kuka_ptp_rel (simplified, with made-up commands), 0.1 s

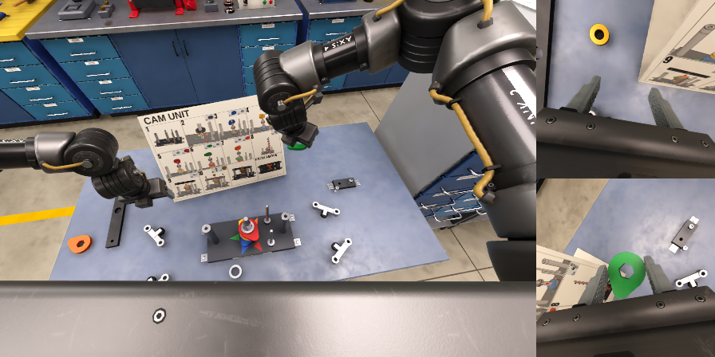R joints 105 -2 -117 98 -81 -11 43, 565 -98 1050, 41 -28 -87, -56 -83 0, 55. L joints 83 55 -112 124 -66 -34 -11, 432 357 919, 26 7 -96, 24 -97 0, 74. Torso joints 838. Base. Head 0 57. Camera 124 -2 1520, 54 0 -84, 0 -100 0

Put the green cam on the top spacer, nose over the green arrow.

R: PTP_REL {A1 -0.03, A2 0.18, A3 -0.04, A4 -0.06, A5 0.13, A6 -0.05, A7 -0.23}
R: GRIP(42.7)
L: PTP_REL {A1 0.09, A2 -0.20, A3 -0.01, A4 -0.02, A5 -0.21, A6 0.07, A7 0.27}
SET_base({forward -17.0, left -0.3, turn_left 2.04})
